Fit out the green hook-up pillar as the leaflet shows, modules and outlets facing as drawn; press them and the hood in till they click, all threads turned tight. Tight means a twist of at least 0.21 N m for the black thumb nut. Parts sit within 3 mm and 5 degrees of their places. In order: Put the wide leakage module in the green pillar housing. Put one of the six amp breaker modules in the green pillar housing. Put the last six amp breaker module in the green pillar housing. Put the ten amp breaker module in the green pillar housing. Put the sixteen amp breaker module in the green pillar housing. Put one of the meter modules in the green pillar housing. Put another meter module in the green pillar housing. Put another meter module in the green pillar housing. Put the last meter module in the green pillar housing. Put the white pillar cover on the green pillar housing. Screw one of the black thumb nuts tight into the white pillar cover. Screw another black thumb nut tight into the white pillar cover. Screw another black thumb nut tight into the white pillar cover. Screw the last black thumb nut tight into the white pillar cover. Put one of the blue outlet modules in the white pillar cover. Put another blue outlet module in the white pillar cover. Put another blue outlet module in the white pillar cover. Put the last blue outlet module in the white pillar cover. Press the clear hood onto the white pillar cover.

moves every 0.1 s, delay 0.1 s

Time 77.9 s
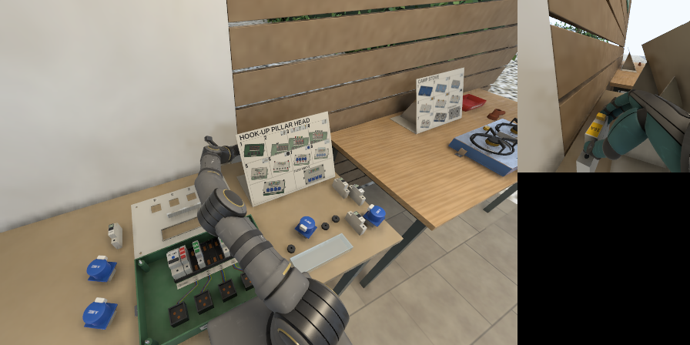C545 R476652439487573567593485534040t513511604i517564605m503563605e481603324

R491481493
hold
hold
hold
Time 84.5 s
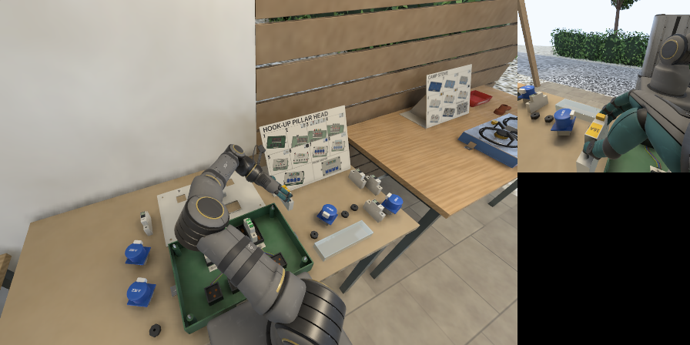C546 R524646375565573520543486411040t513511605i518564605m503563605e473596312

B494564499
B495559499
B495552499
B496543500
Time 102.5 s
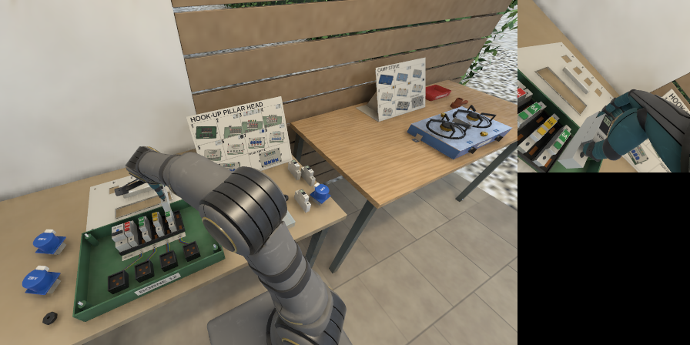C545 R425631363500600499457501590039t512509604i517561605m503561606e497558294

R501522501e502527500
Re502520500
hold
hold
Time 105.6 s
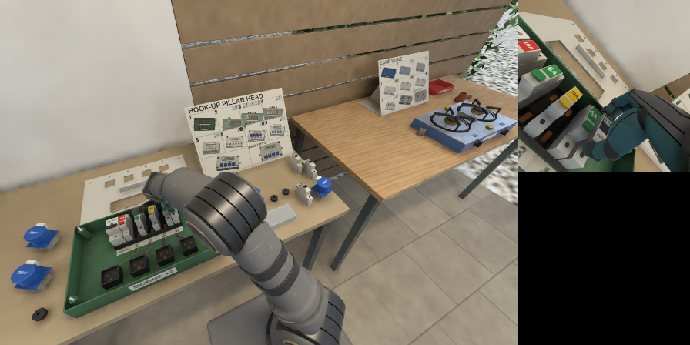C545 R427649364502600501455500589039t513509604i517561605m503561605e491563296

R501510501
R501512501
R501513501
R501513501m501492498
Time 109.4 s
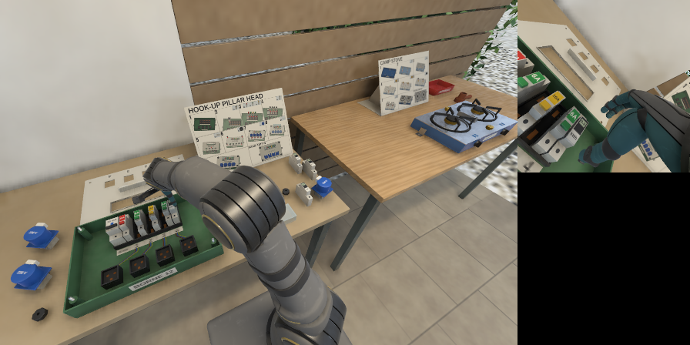C545 R432639367502600501455500589064t513501605i518577606m504578606e497559295

R568498530
R571499531499501500500
R572500531
R572500530
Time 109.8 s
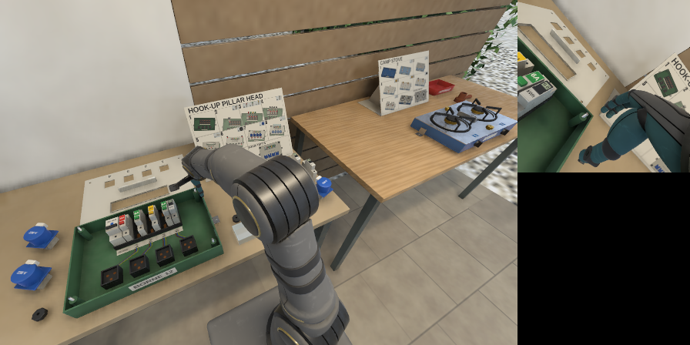C545 R453638376502600501456500590064t513501605i518577606m504578606e506556296

R571500530
R571499531
R571499531500500501500
R571500531
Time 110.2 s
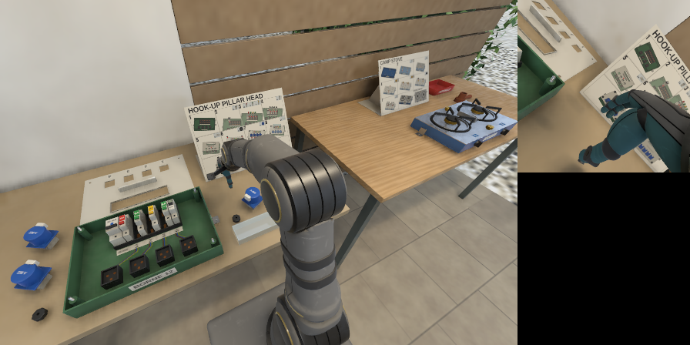C545 R476638386502600500456500590064t513501605i518577606m504578606e515555299

R571500531
R571500531
R571500530500501500500
R571499530
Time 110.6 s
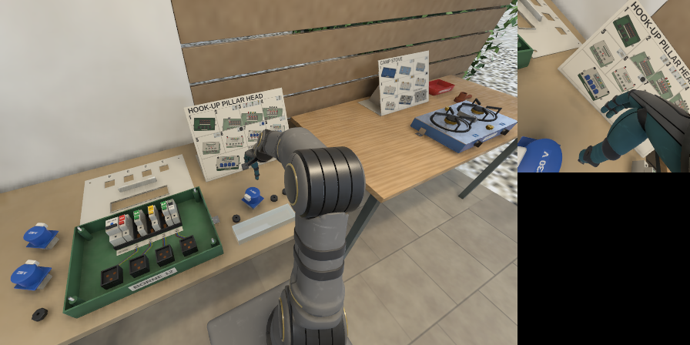C545 R498638396501600500456500590064t513501605i518577606m504578606e523556304

R571499530
R571500530
R571500531
R571500531
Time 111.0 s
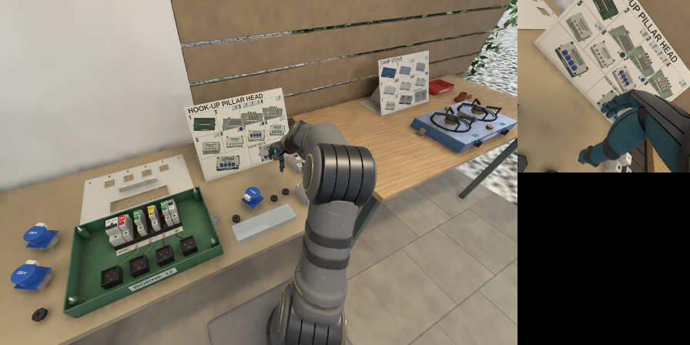C545 R520638405500600500457500590064t513501605i518577606m504578606e530560310

R571500530
R571503530
R568507528500501500500
R553515522
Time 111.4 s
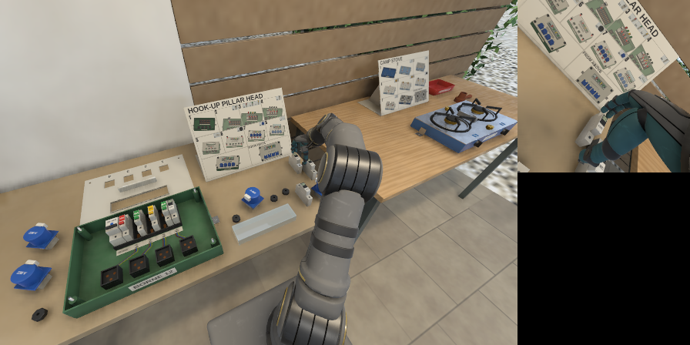C545 R542638415500600500457500590064t513501605i518577606m504578606e539567319

R535521515
R517518508
R507510503501500500500
hold
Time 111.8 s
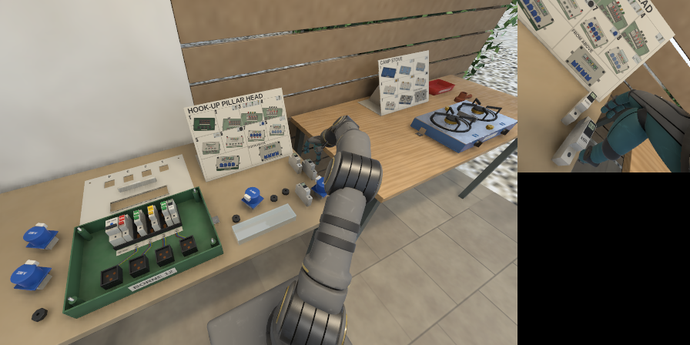C545 R554644420500600499458501591064t513501605i518577606m504578606e545577325

R501501500
hold
hold
R498504500t500502500i500499500m500498500
R496508500500499500500t500504500i500496500m500495500
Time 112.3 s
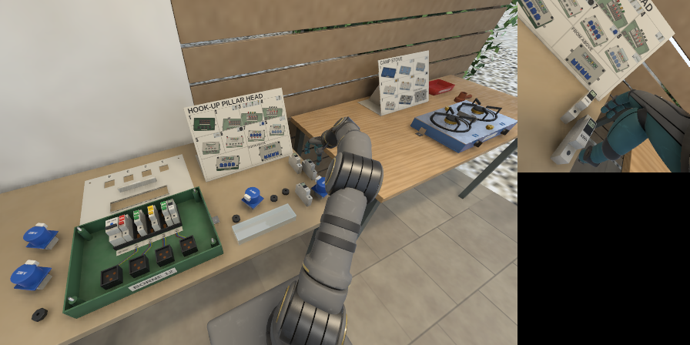C545 R554645420500600500457500590064t513501605i518577606m504578606e546577325

R496515501t500504500
R497519501t500504500m500495500
R499521501t500504500i500496500m500495500
R499520500t500504500m500495500
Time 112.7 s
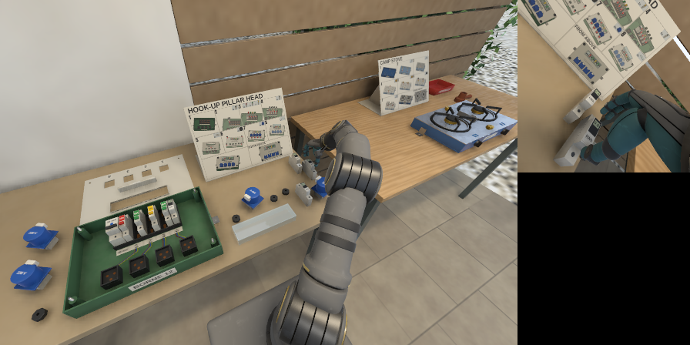C545 R553648420500600500457500590056t513505605i517574606m504573606e546578326

R499514500t500504500i500496500m500495500
Rt500504500i500496500m500494500
Rt500504500i500496500m500494500
Rt500504500i500496500m500494500
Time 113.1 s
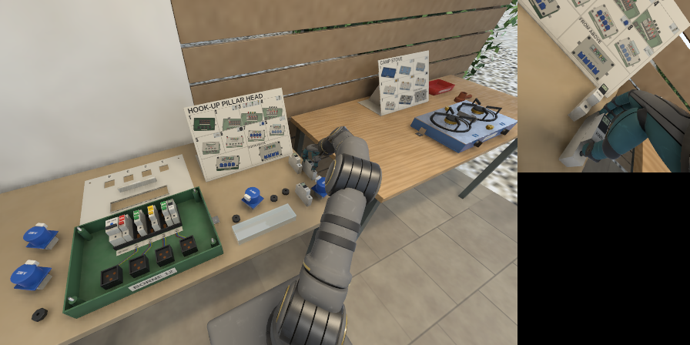C545 R553653420500600500457500590047t513509605i517569606m504567606e547580327

Rt500499500i500495500m500499500
Ri500495500m500500499
Ri500494500
Rt500504499i500498499m500497499
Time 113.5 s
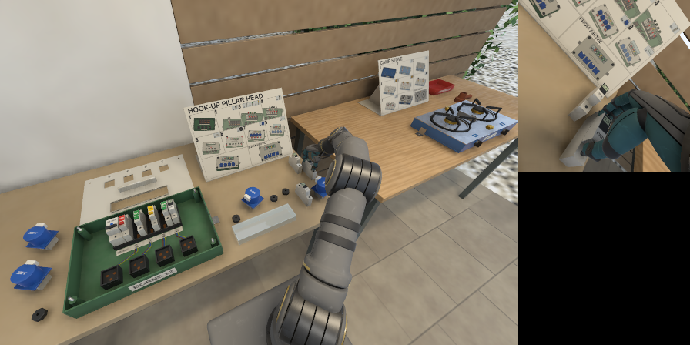C545 R553654420500600500457500590043t513509605i517564606m504565606e547580327

Rt501514499i500494499m500494499
Rt501522496i500489497m500492498
R500500500t502524496i500487497m500492498
Ri500485497m500491498
hold
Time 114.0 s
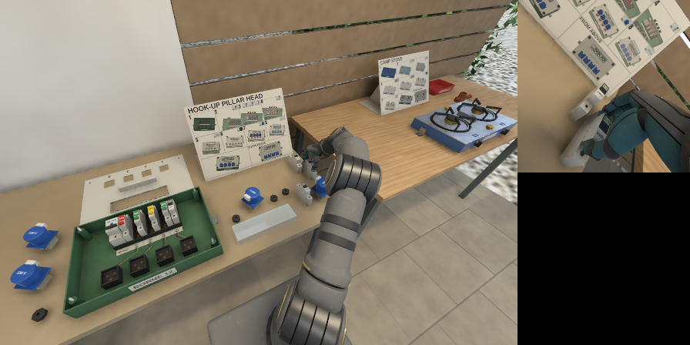C545 R553654420500600500457500590040t513510604i518562605m504563605e547580327

Rt501523496
R500497500i499486497m500491498
R500486500
R500470500
R499451500
R495439498
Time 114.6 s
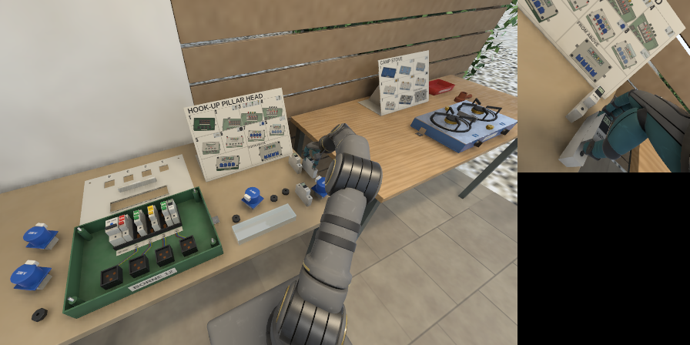C545 R553649420500600500457500590040t513510604i517562605m503563605e546579326

R480440491
R463449484
R448465477
R438478472
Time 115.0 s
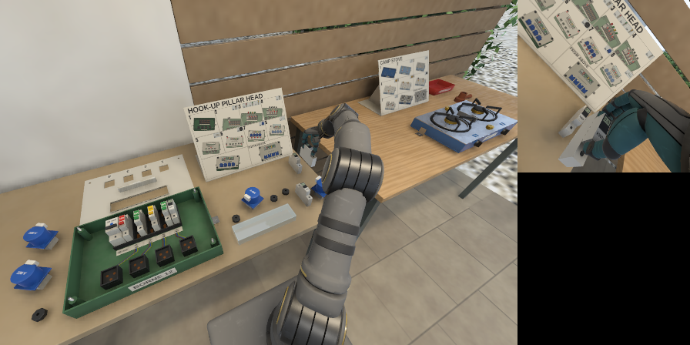C545 R544630416500600500457500590039t513510604i517562605m503563605e540568319

R434489470
R431494469
R431498469
R431499469
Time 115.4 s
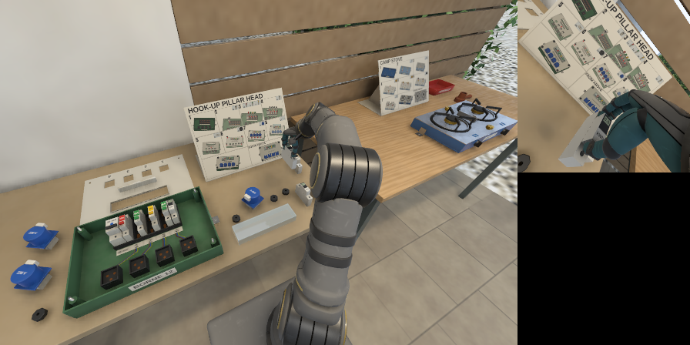C545 R526627408500600500457500590039t513510604i517562605m503563605e533561311

R431499469
R431499469
R430499469
R430499469
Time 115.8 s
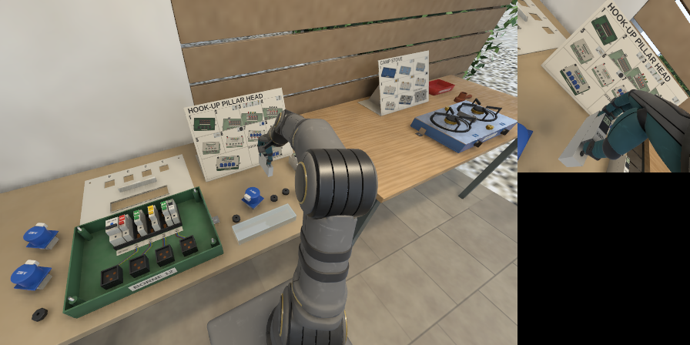C545 R504627398500600500457500590039t513510604i517562605m503563605e526556303

R431500469499499500500
R431500469
R431500469
R431499470499500501500
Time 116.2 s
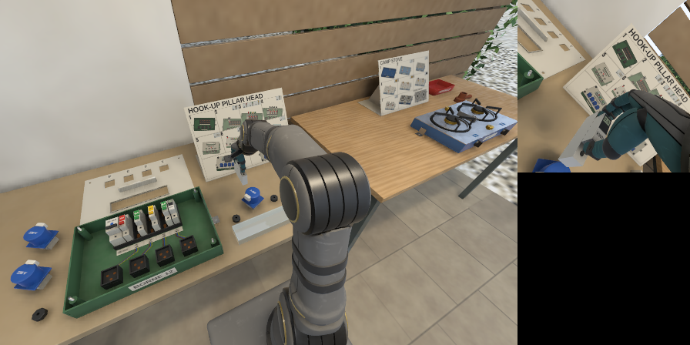C545 R482627388501600500456501590039t513510604i517562605m503563605e521553297

R431499470
R431499470
R431500469
R431500469
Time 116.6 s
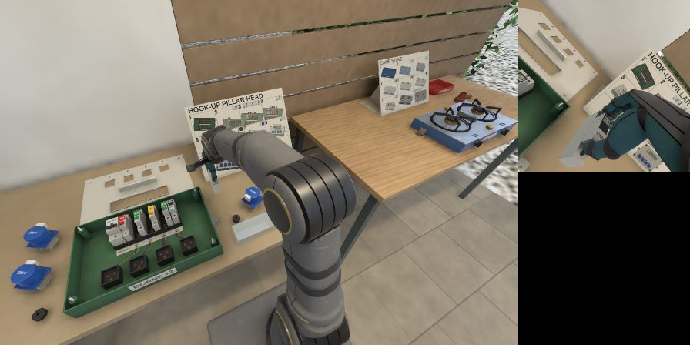C545 R460627378500600499456501590039t513510604i517562605m503563605e516553295

R431499469
R431499470
R431499470
R433501470
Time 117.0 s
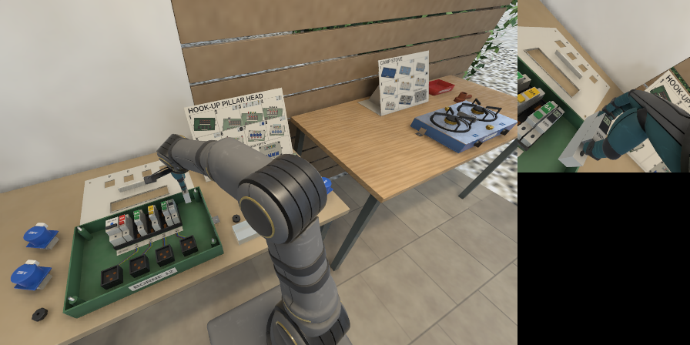C545 R438627368500600499456501590039t513510604i517562605m503563605e509555296

R443504474
R456507480
R473506488
hold
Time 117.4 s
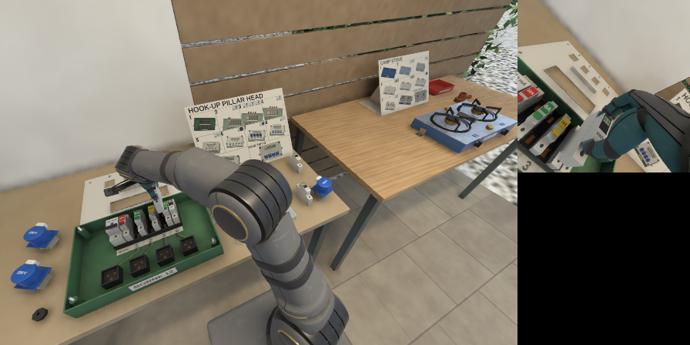C545 R420628360500600499456501590039t513510604i517562605m503563605e499559298

hold
hold
hold
R501507501500499499500
R501515502501498499500
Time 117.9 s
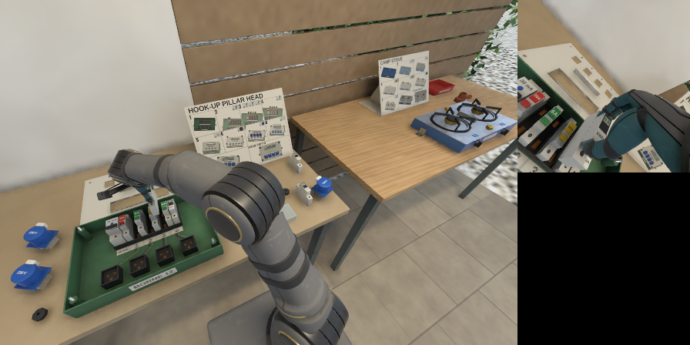C545 R418629359500600499456501590039t513510604i517562605m503563605e497560298

R501527502
R501535501
R501536500
R500531500
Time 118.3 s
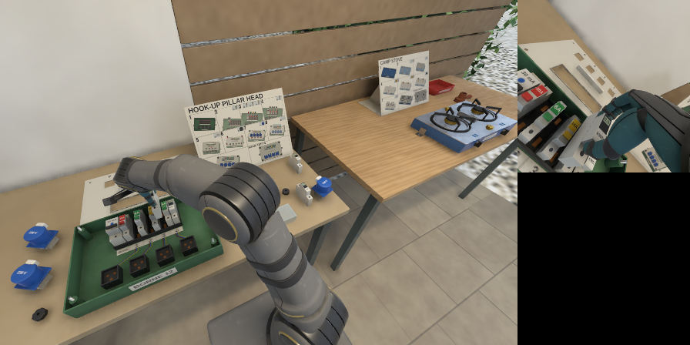C545 R418636359501600500455501589039t513510604i517562605m503563605e495562299

R501524500
R501517500500500500500
R501510500t500523496m501490497
hold
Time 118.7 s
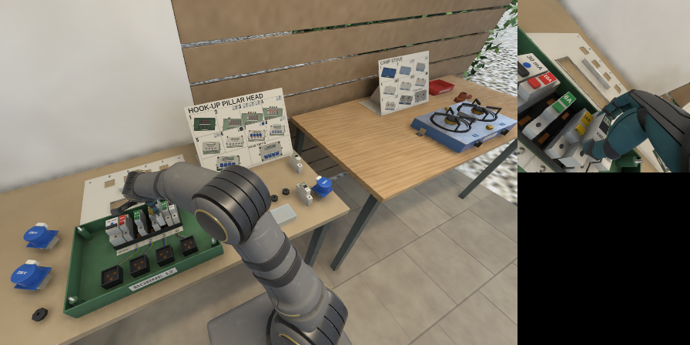C545 R418645359501600500455501589039t513510604i517562605m503563605e492564300

hold
R501500501
hold
hold
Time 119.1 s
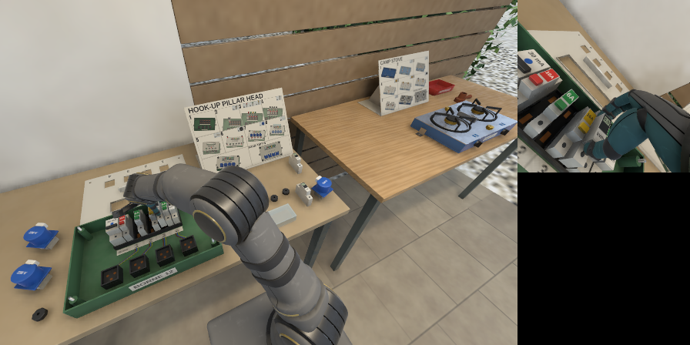C545 R418646359501600500455501589040t512510604i517562605m504563605e492564300

R501500501500501500500
R501503501500502499500
R501505500500503499500
R500506500
R500507500
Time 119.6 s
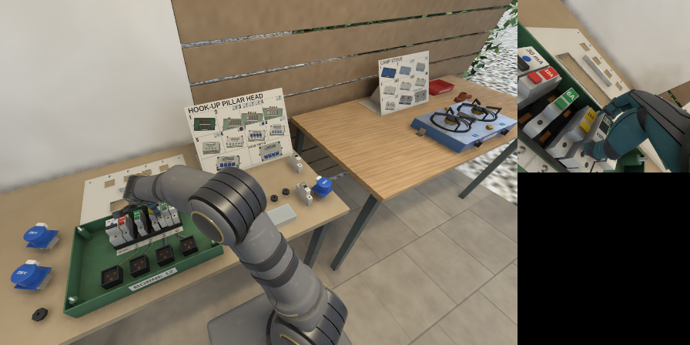C545 R418647359502600500457501590040t512510604i517562605m504563605e491565300

R501507501
R501507501t502524496i500487497
R501508501
R501510500
